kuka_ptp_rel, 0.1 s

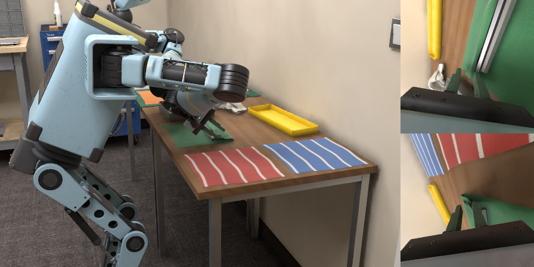R joints 114 29 -122 138 -163 95 31, 428 -120 818, 75 1 -66, -66 0 -75, 24. L joints 117 24 -124 137 -161 96 35, 430 106 817, 76 0 -65, -65 0 -76, 28. Torso joints 376. Base. Camera -102 -1614 1381, 28 90 -34, 95 -30 -1

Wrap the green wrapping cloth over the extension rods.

R: PTP_REL {A1 0.52, A2 0.32, A3 0.41, A4 0.00, A5 0.61, A6 -0.39, A7 -0.42}
R: GRIP(40.0)
L: PTP_REL {A1 0.44, A2 0.25, A3 0.38, A4 -0.04, A5 0.52, A6 -0.35, A7 -0.40}
L: GRIP(39.7)
